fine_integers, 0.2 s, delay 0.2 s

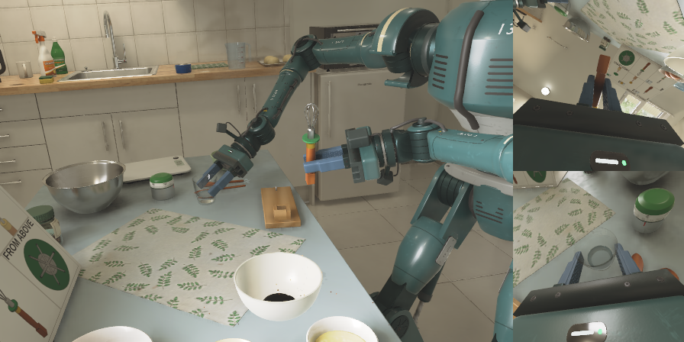R 479 -462 42, 83 -1 -56, 0 -100 1, 57. L 419 -125 181, 72 -66 -20, 60 74 -29, 16. Base. Camera 918 473 450, -50 -79 -34, -83 55 -5
47862,-46226,4195,27709,-16,14641,5741,41899,-12462,18128,4012,17867,-7468,1621,0,0,0

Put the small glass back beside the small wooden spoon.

47802,-46168,3959,27697,-4,14640,4760,38927,-13763,13218,6658,16554,-5643,20,2,3,1
